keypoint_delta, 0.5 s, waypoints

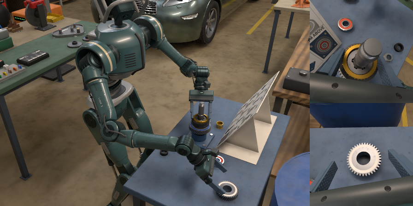R 251 889 831, 71 68 -19, -25 0 -97, 106. L 203 818 1157, -5 73 -68, -100 0 8, 68. Base. Camera 1756, -1 54 84, 100 1 0

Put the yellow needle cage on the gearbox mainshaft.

R500500500 L500498501482501502518500499 B500500500
